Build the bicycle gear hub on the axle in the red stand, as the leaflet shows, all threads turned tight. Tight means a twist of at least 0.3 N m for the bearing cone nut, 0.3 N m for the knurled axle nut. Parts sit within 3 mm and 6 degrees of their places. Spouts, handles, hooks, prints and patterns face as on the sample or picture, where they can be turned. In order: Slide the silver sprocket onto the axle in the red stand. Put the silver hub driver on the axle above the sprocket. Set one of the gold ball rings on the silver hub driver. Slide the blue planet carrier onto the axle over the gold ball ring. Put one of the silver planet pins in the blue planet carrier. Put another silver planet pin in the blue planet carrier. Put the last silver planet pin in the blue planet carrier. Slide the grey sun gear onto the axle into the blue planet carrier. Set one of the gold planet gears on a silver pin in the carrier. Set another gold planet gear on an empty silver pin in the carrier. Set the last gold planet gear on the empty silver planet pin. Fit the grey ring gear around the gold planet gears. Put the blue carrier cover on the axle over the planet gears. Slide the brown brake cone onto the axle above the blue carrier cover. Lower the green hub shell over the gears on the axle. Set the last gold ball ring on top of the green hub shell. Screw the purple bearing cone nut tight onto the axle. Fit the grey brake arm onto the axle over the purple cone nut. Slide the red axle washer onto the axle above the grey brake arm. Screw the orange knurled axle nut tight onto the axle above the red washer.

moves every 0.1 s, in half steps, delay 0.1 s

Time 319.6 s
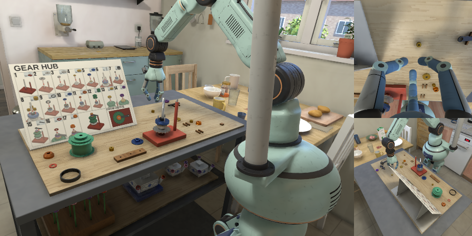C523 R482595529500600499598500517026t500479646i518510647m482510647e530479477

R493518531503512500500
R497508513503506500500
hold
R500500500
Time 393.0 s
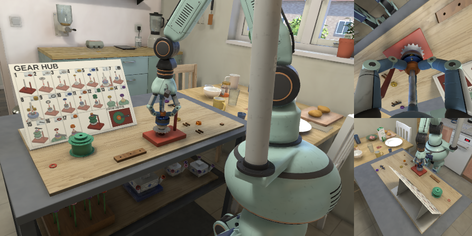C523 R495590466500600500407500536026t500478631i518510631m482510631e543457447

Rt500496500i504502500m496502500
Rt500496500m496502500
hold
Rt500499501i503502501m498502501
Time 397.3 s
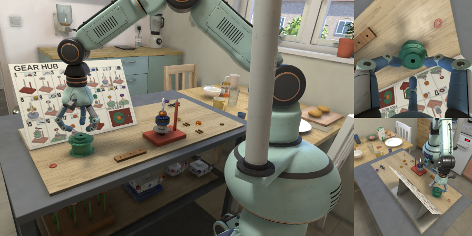C523 R429595433500600500407500536049t500468633i528516633m472516633e504485435

R500536500
R500524500
R500520500
hold
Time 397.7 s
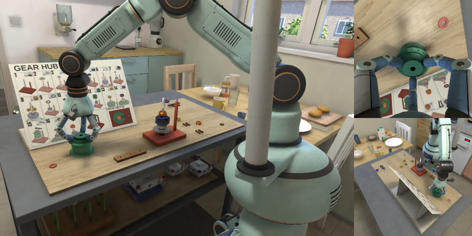C523 R429602433500600500407500536048t500468633i528516633m472516633e501489435

Rt500505500i496498500m505498500
hold
Ri496498500
Rt500506500i495498500m504498500
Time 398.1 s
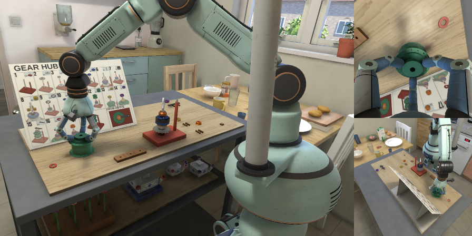C523 R429603433500600500407500536041t500472632i525514633m475514632e501490435

R500506500t500501500i496498500m504497500
Ri500500501
Rt500504498i494496497m506496497
Rt500510496i488493493m512493493
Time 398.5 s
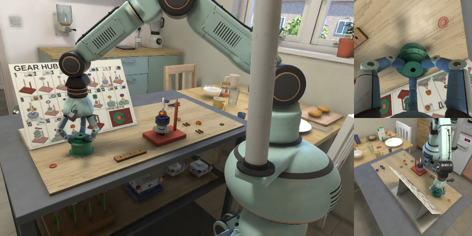C523 R429603433500600500407500536037t500473632i523513632m477513632e501490435

Rt500514493i482490489m517491489
hold
Rt500512494
hold
hold
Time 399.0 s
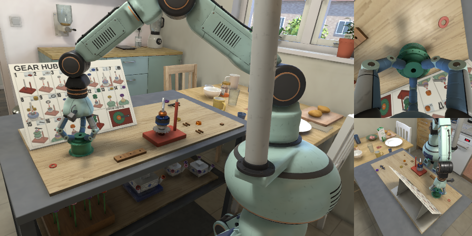C523 R429603433500600500407500536035t500475631i522514632m478513631e500490435

R503492500
R504478501
R518454507
R537436515
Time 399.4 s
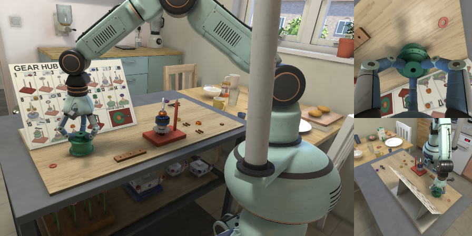C523 R430600433500600500407500536034t500475632i522514632m479513631e501489435

R557428525
R570430531
R577434532i484489489
R580436532
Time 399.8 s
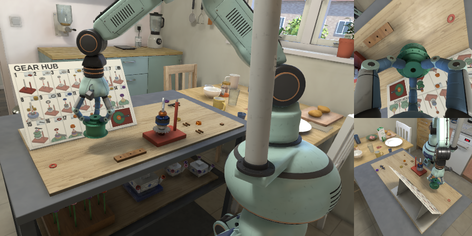C523 R443586439499600500407499536034t500475632i522514632m479513631e513475437

R579438533
R580438534
R580440534
R580440534
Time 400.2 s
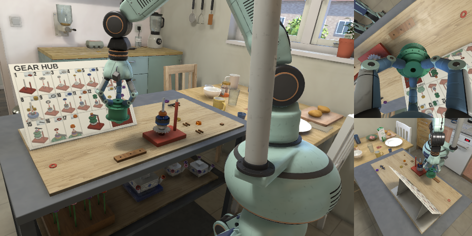C523 R460572446499600500407499536034t500475632i522513632m479513631e530462440

R581440537501498498500
R581442540
R581448543
R581458546
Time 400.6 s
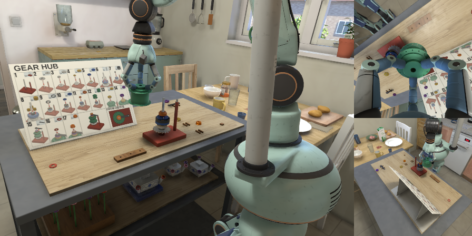C523 R477560454499600500406499535034t500475632i522513632m479513631e549453440

R577474547
R567492544
R546502535
R527506524
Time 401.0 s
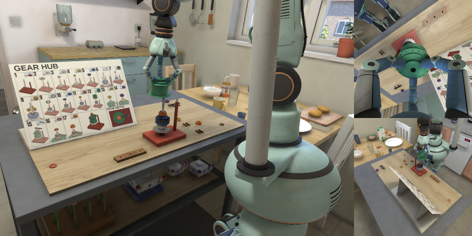C523 R493556464499600500406499535034t500475632i522513632m479513631e563449438

R511504512
hold
hold
hold
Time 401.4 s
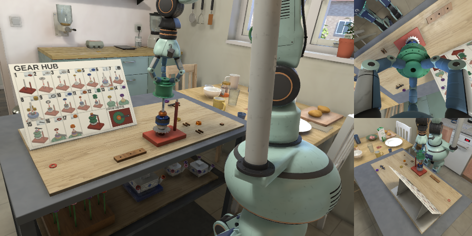C523 R495557466500600500406500535034t500475632i522513632m479513631e565449438

hold
hold
R501518498
R503538497t500513492i484488489m515492491
R501550498
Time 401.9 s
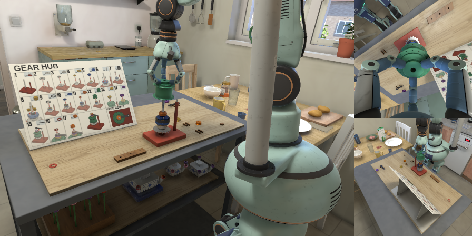C523 R496560466500600500406500535034t500475632i522513632m479513631e564449438

R500554500
R502550501
R502538501
R501520498
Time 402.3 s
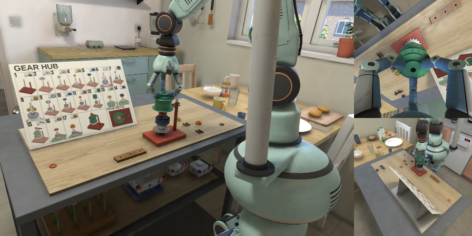C523 R496571466500600500406500535034t500475632i523513632m479513631e557451441

hold
hold
hold
R501506498
R501516498
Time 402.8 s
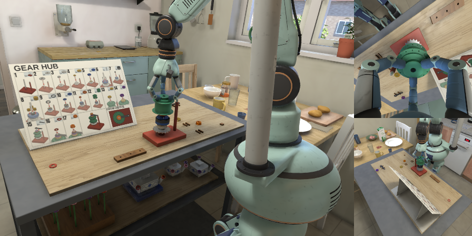C523 R496573466500600500406500535034t500475632i522513632m479513631e556451442

R501528498
R501536498
R501538498
R501534498
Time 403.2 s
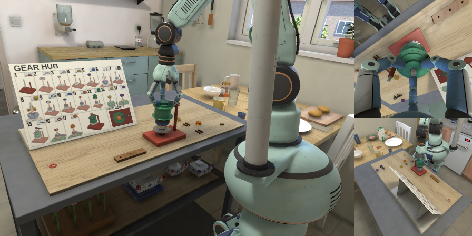C523 R496579466500600500406500535034t500475632i522513632m479513631e551453443

R501526498
R501516498
hold
hold
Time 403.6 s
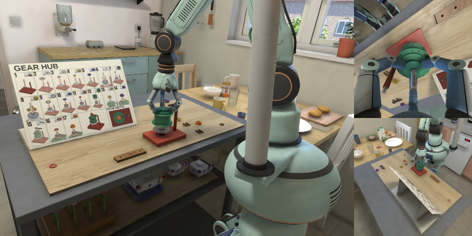C523 R496586466500600500406500535034t500475632i523513632m479513631e547455446

hold
R501502498t500509495i489491494m510494495
Rt500502499i497498499m503498499
Rt500498500i501501500m499501500
Rt500496500i503502500m497502500
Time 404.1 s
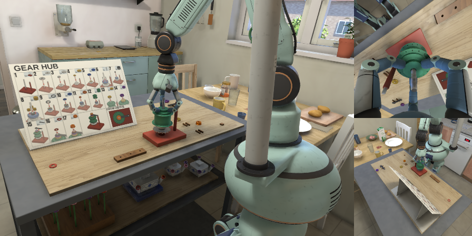C523 R496585466500600500406500535035t500475632i523514632m478513632e547455446

Rt500494501i505502501m495503500
Rt500494501i505502502m495502501
R500502500t500494501i505502502m495502501
Rt500495501i505502502m495502501
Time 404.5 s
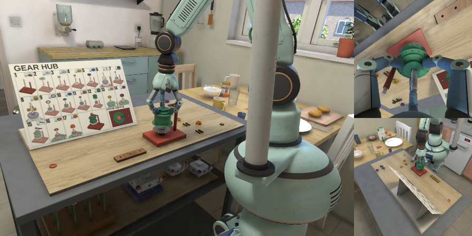C523 R496585466500600500406500535044t500469632i526515632m474516632e547455445

Ri505502502
Ri505502502
hold
Rt500499501i504502502m498500501
Rm499500501
Rt500500501
Ri503502503
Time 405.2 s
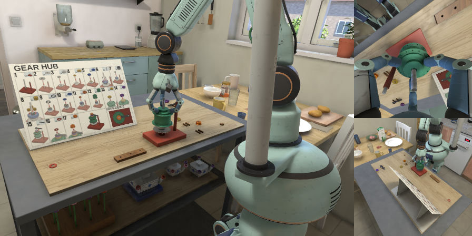C523 R496585466500600500406500535051t500467632i529516633m471517632e547455445

R500500500m500500501
R500488500t500500501m500499501
R500470500t500501500m501499500
R500442500i498499499m502499500
R505426504t500501501i498499500
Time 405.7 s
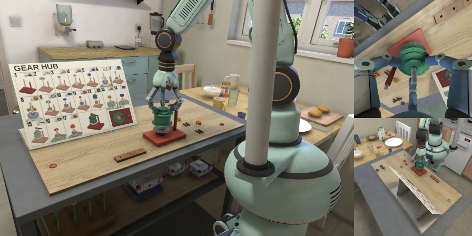C523 R496582466500600500406500535053t500467633i531518635m471516633e550454444

R519426518t500505499i492495497m507497497
R533448539498498499500t500502500i498499500m501500500
R538486564t500505498i492495496m507496496
R538522583501496498500t500499500i499499498m500500501
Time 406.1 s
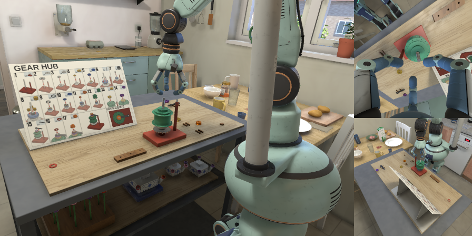C523 R500568470500600500406500535043t500470633i526515634m475515632e561450440

R529552585t500502499i492495495m507496497
R519570585501496498500t500499501i502501501m497501502
R511578581i502502501
R511580581503498500500t500499500i504503502
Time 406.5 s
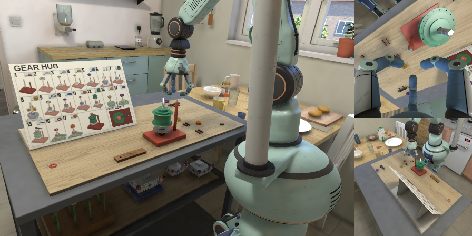C523 R506577488500600499405501532036t500471632i522512631m478512631e554453448

R515580579503496500500
R517578578
R518572574503498500500
R518560564503498500500
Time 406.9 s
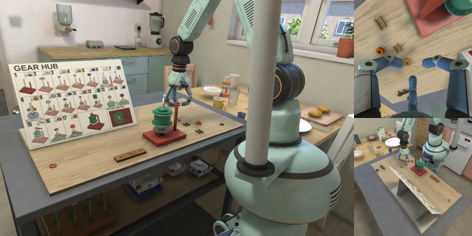C523 R509593505500600499405501530043t500471632i525515632m474514633e545462464

R513540544502498501500
R508524525
R504512511
hold
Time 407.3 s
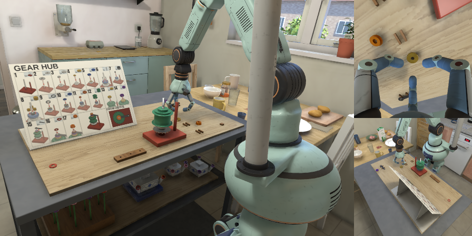C523 R512603515500600499404500529043t500471632i525515632m474514633e542469473

hold
hold
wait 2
R499508502
R499520502
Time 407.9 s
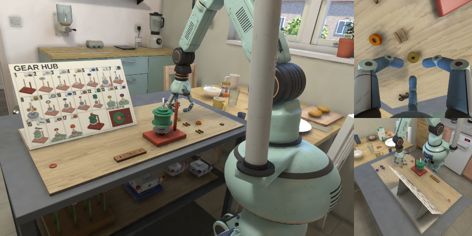C523 R512603515500600500404500529043t500471632i525515632m474514633e541469474

R497534500
R497544500
R499544502
R500534500
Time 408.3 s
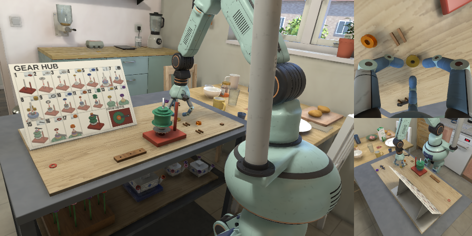C523 R512610515500600500404500529043t500471632i525515632m474514633e539473477

R500524500
R500520500
hold
hold
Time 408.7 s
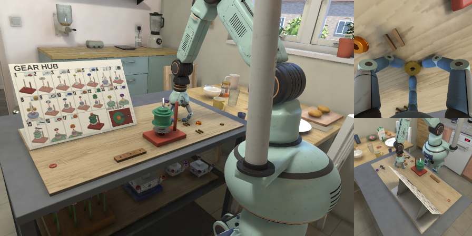C523 R512616516500600500404500529043t500471632i526515632m474514632e536477480

Rt500506501i496498501m504498501
hold
hold
Rt500504500i495498500m505498500
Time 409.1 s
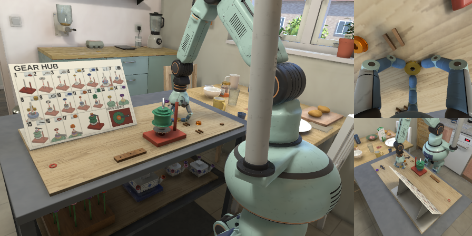C523 R512616516500600500404500529037t500475633i524513633m476513633e537477480

Ri495497500m505498500
Rm505498500
Rt500498500i500499500m501500500
Rt500503498i493496496m507496496
R501506498t500509495i486492491m514492491
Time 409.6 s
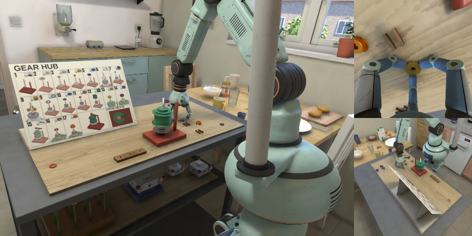C523 R512616516500600500404500529031t500476633i521512633m479512633e537477480

Rt500513492i481490487m519490487
Ri483491488m517491488
Ri484491489
hold
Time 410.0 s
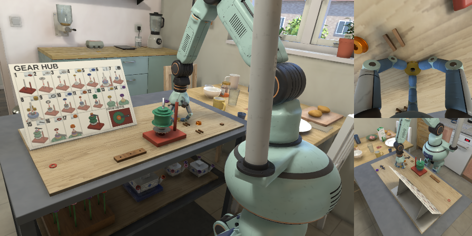C523 R512616515500600500404500529028t500477631i519511631m481510632e536477480

Rt500512494
hold
R500494500
R498482499
R496460489
R493436474
R488418457
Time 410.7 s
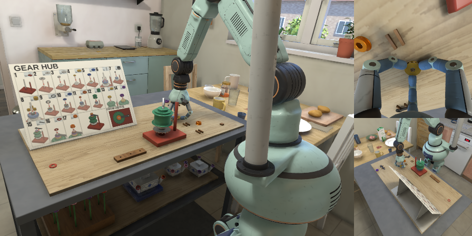C523 R512612515500600500404500529028t500478632i518511631m480510632e538474478

R482410446500502500500
R480410440
R478412438
R475416436498502499500i485489489
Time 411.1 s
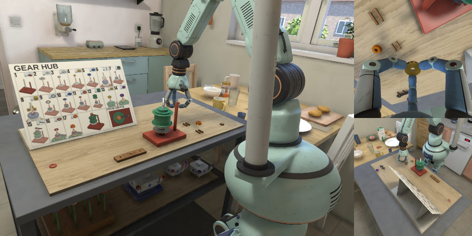C523 R508593504500600501405500530028t500478632i518511631m480510632e545462463

R470420429
R469430421
R468442412497502500500
R468460409
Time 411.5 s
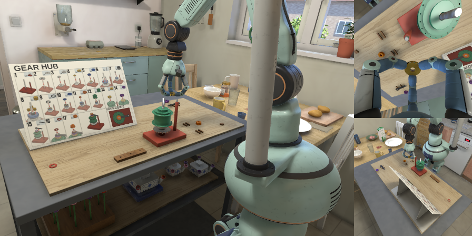C523 R502576488500600501405500531028t500478632i518511631m481510632e553454449

R469480408
R478496423
R486502447499502502500
R491504472
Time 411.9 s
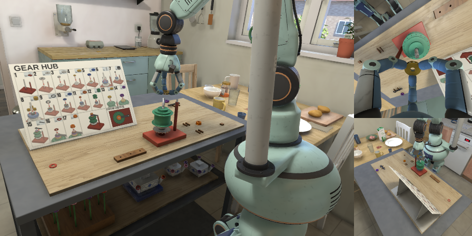C523 R496570470501600501405500532028t500478632i518511631m481510632e557451442

R496504489
R500502497
hold
hold
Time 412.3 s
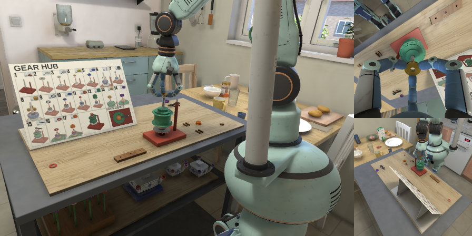C523 R495571466500600500405500532028t500478632i518511631m481510632e557451441

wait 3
R500502500
R500506500498500499500t500512493i486488489
R500508500
R500508500
